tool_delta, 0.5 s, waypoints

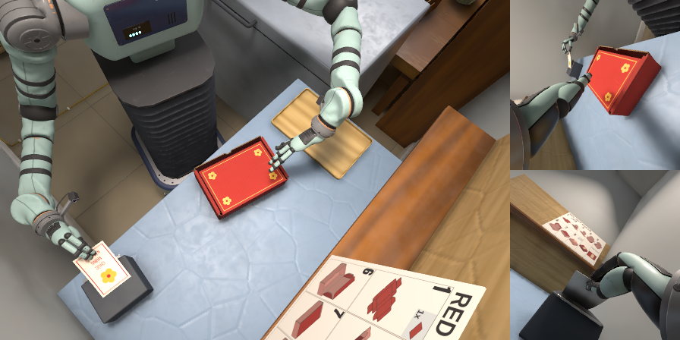R -323 786 78, 76 41 -51, 27 -91 -33, 0, tips 13 37 103, 17 44 104, 5 45 105. L 191 768 334, 12 96 -24, 91 0 42, 25, tips 46 -87 63, 22 -120 82, 3 -129 86. Base. Camera 903, 9 93 36, 100 -9 0

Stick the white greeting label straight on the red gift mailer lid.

R597539507499499503501t504526485i499481489m500490494 L499500501t500500500i500500500m500500500 B500500500
